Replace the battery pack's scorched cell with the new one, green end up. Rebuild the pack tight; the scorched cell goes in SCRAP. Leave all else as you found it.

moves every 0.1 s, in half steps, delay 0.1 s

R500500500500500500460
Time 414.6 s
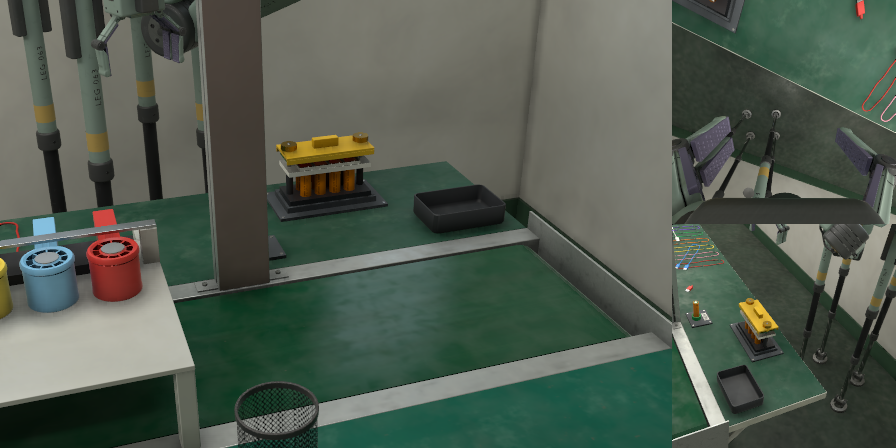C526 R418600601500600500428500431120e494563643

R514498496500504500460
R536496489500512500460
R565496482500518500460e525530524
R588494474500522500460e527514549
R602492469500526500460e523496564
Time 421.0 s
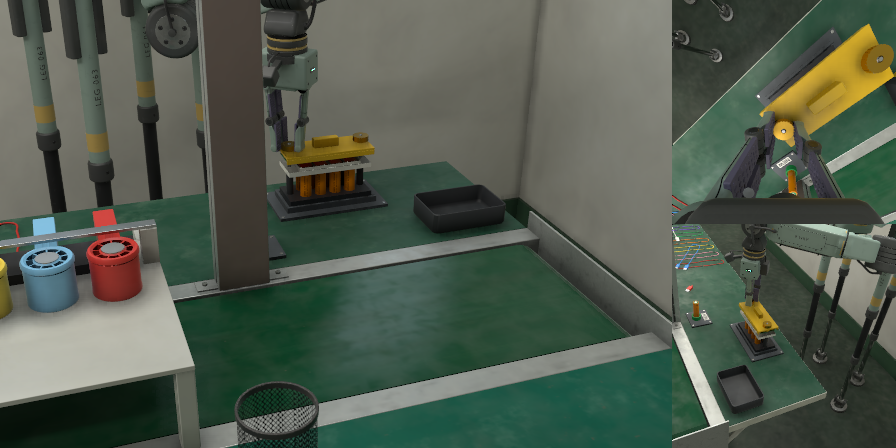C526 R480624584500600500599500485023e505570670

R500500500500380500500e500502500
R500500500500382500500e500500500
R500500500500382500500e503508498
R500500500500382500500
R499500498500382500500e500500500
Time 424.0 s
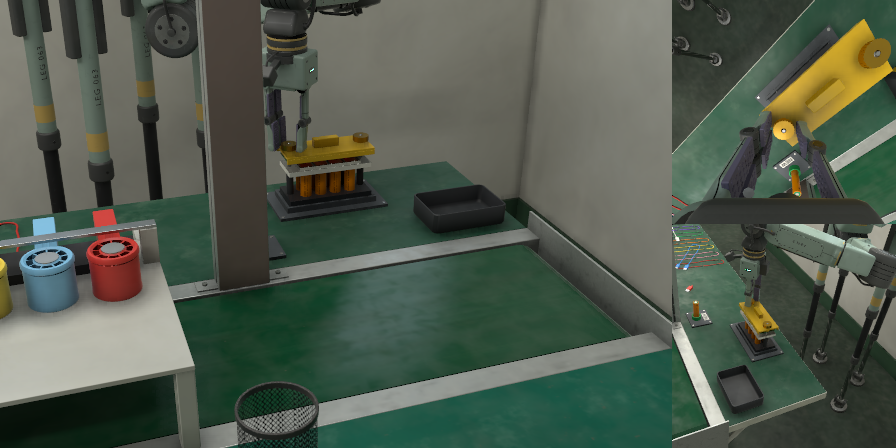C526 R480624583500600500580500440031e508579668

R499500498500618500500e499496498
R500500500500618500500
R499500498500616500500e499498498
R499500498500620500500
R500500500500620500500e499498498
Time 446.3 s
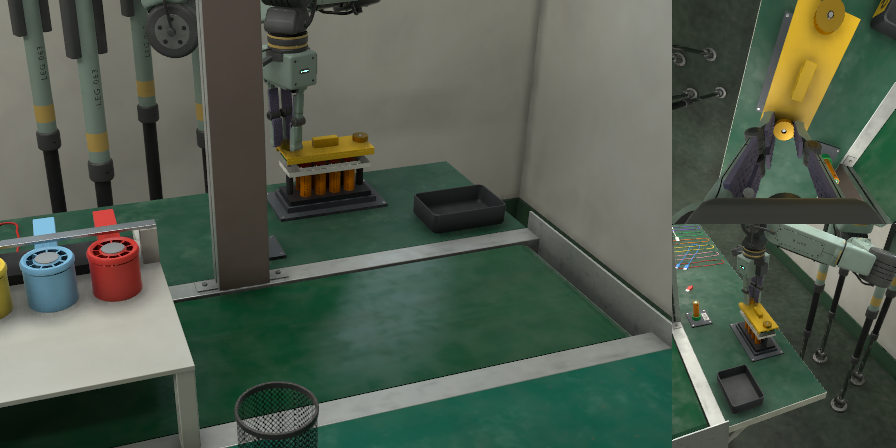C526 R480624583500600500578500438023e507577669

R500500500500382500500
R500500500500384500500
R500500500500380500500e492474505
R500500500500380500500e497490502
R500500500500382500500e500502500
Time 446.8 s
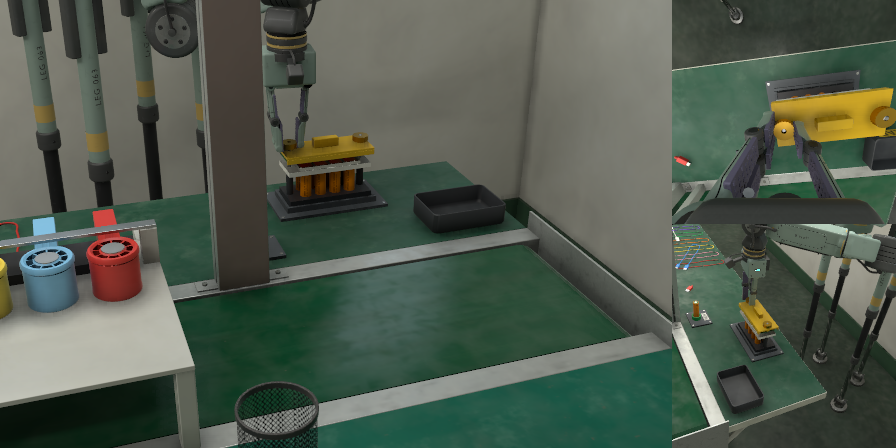C526 R480624584500600500595500532023e505569670

R500500500500384500500e500500500
R500500500500382500500e502504499
R500500500500382500500e502504499
R500500500500384500500e497494499
R500500500500382500500e500498500
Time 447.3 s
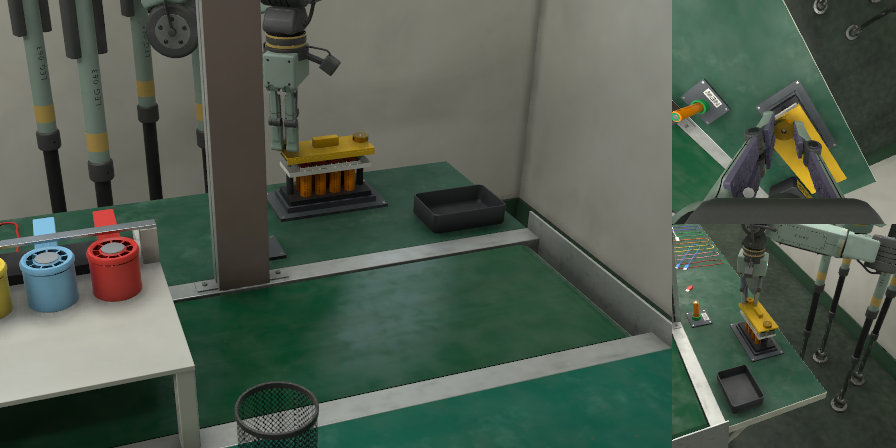C526 R480624583500600500504500600023e505569670

R500500500500380500500
R500500500500384500500e488472503
R500498500500390500500e496492501
R500492500500434500500e503508498
R500486500500474500500e502504496
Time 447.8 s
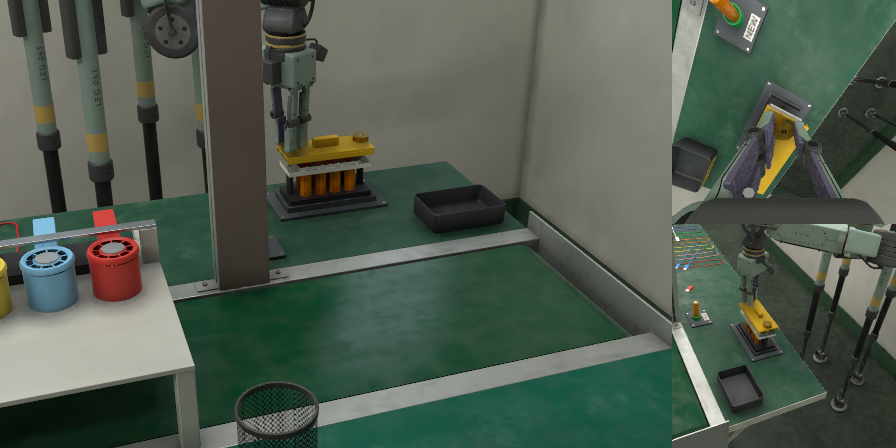C526 R480623583500600500420500561023e504567670

Re499498498
R499496498
hold
hold
R498486501500546500500
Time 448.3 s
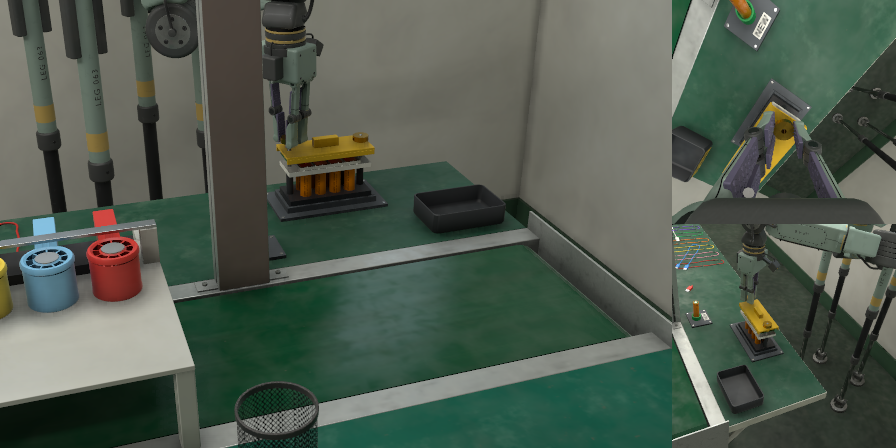C526 R480621583500600500419500559023e504567670

R493474500500592500500
R477478501500610500500
R455492501500610500500e508530476
R433512501502610499500e509538466
R422530501502608499500
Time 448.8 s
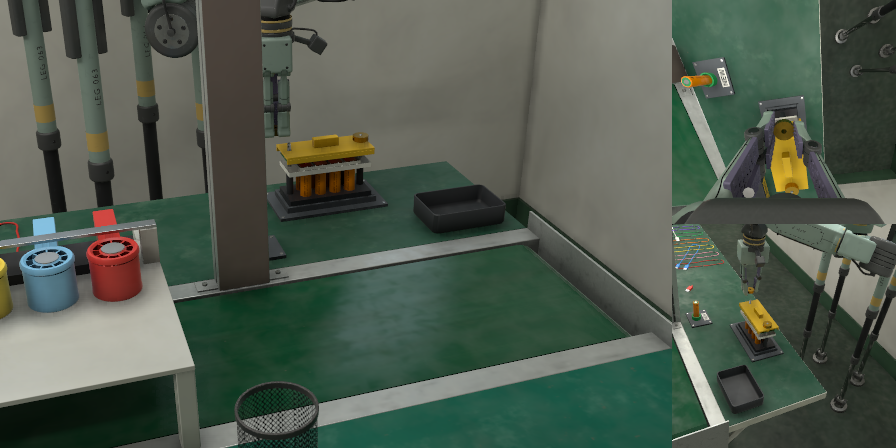C526 R473618583500600500492500600023e505572667

R420542502501608502500
R425548502501608502500
R432558502500608500500
R439568502500610500500e501560461
R455572501501606502500e502566470
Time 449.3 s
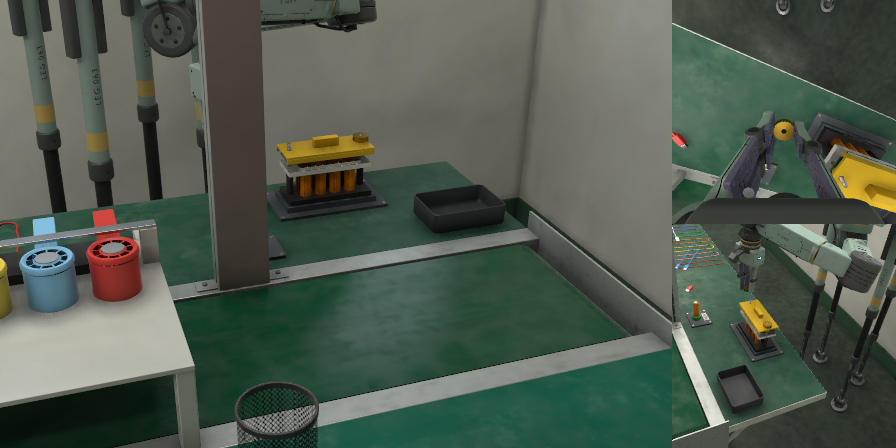C526 R452631584501600500582499558023e506583655

R469574501501608502500e501562480
R486562500498608501500e503554493
R496550501498604501500
R500534500500564500500
R500524500500522500500
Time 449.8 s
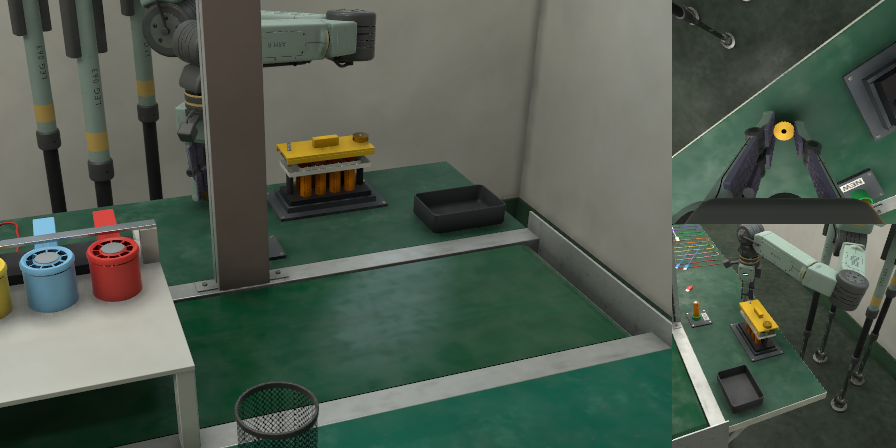C526 R447649584500600500593500464023e506600650

R500510500
hold
hold
R501502502500500500510
R501502502500500500508
hold
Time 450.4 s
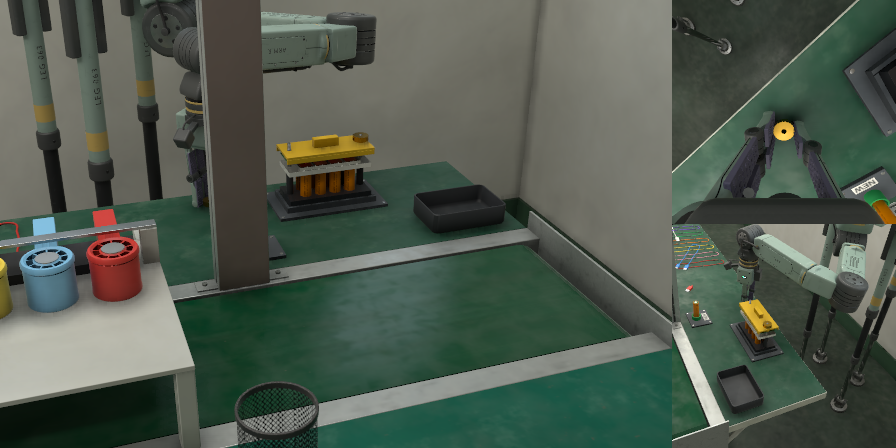C526 R447650584500600500593500462025e506600651

hold
hold
hold
R500476500500544500507
R502448499502586499500e499456498
R512422500502600499500e498428508
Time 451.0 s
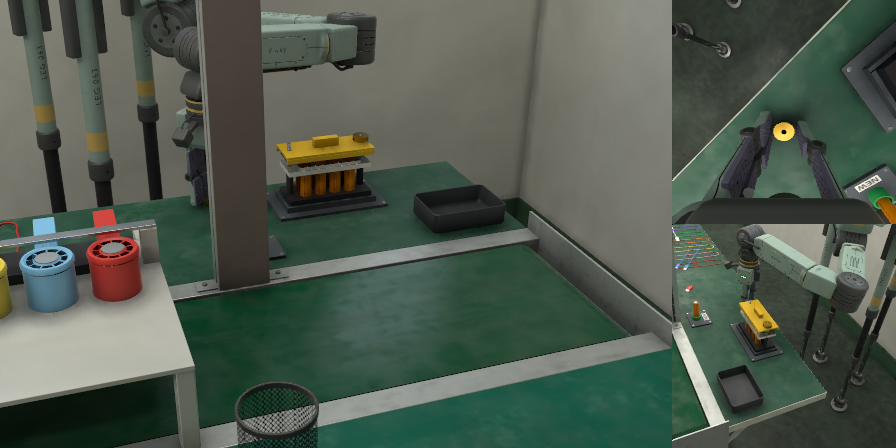C526 R447647584500600500581500442033e506596651

R524404504500602500500e498422523
R543400508500606500500e501438535
R563410509500604500500e503450546
R581428511501604502500e507478548
R595442514502604499500
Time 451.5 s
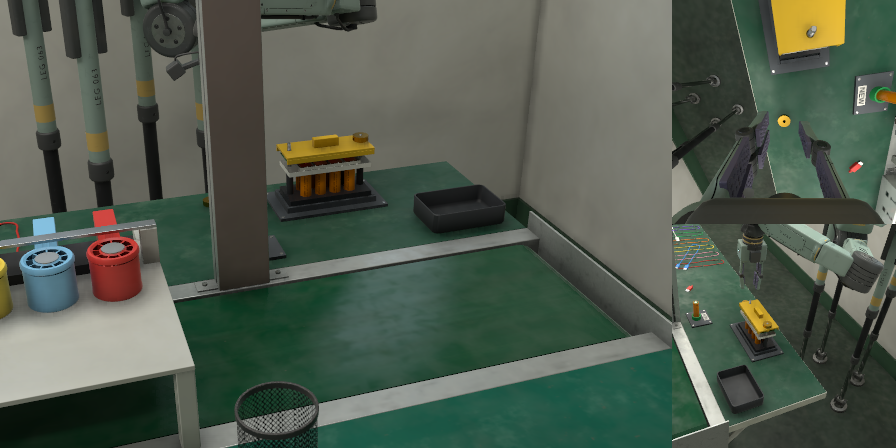C526 R456624585500600500509500400038e506582658

R604460516502604499500
R605472515500602500500
R606482517500600500500e509518539
R605490518501594497500e504496543
R605496515501562497500e500474550
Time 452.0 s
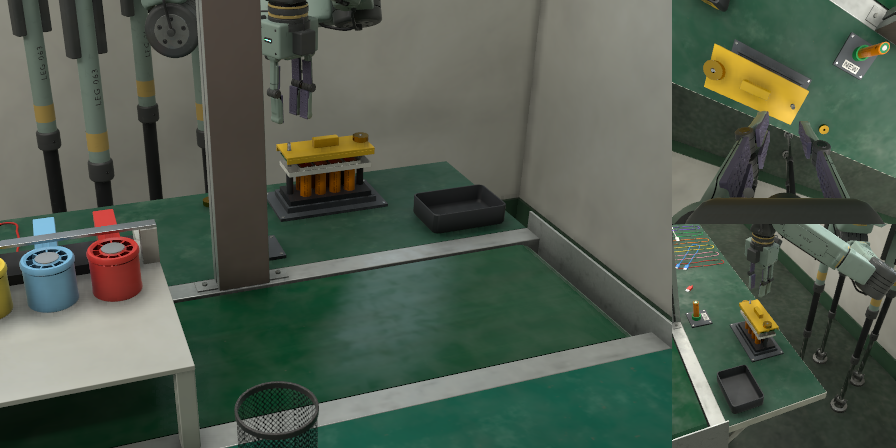C526 R483613589499600500423499436038e509586669

R605502515502524499500e492450550
R590514513e489446545
R569530510499500498500e493470533
R542534506e499494520
R514526503
